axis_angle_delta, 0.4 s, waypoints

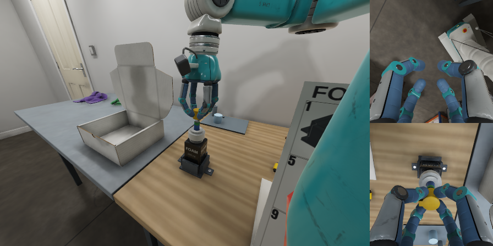R 319 -294 179, 2 4 -100, 88 -47 0, 16, tips 0 -15 122, 14 0 121, 0 15 122, -15 0 122. L 420 200 258, -1 0 -100, 16 -99 0, 30, tips 0 21 123, 21 0 123, 0 -22 123, -21 0 123. Base. Head -46 26. Camera 140 -66 292, 63 -64 -44, -72 -70 0

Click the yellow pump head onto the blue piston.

right position: -0.1 0.0 -0.1; rotation: -0.95 0.31 0.00 1.5; gripper: 0.1; thumb: 0.0 2.1 -1.2; index: -2.7 0.0 -1.9; middle: -0.1 -3.0 -2.1; ring: 3.0 0.0 -2.2
left position: 0.0 0.0 0.0; gripper: 3.0; thumb: 0.0 -0.1 0.0; index: 0.0 0.0 0.0; middle: 0.0 0.0 0.0; ring: 0.0 0.0 0.0
base: 0.0 0.0 0.0
